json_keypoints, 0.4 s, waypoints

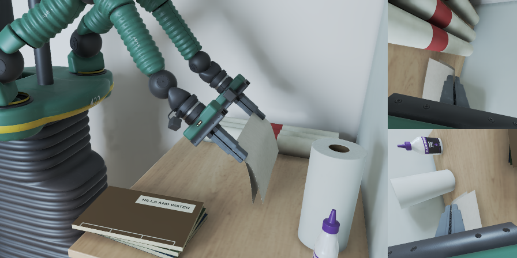R 703 -136 991, 80 0 -60, -60 0 -80, 2. L 702 173 990, 80 0 -60, 60 1 80, 2. Base. Camera 845 -984 1392, -28 89 -37, 95 31 3
{"right": {"points": [606.9, -136.1, 1063.4, 709.3, -135.8, 999.9, 696.2, -135.9, 982.5]}, "left": {"points": [605.6, 173.3, 1062.1, 708.1, 173.5, 998.7, 695.0, 173.3, 981.3]}, "base": [0.0, 0.0, 0.000]}

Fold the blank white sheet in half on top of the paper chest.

{"right": {"points": [607.2, -136.9, 1063.0, 710.3, -137.1, 1000.5, 695.4, -137.2, 980.7]}, "left": {"points": [606.5, 174.3, 1061.6, 708.4, 174.6, 997.4, 696.4, 174.5, 981.5]}, "base": [0.0, 0.2, 0.000]}
